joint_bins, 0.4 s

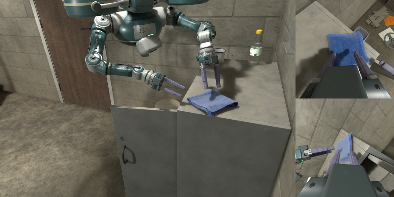R joints 49 30 -82 95 -14 -23 137, 455 40 965, 69 66 -30, 9 -50 -86, 28. L joints 66 40 -66 87 55 -71 47, 498 180 978, 49 -10 -86, 1 -99 12, 59. Torso joints 609. Camera 1237 -397 1435, -82 29 -49, 36 93 -7

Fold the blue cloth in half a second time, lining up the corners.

168 140 93 148 147 104 96 91 119 154 129 143 154 146 62 223 128
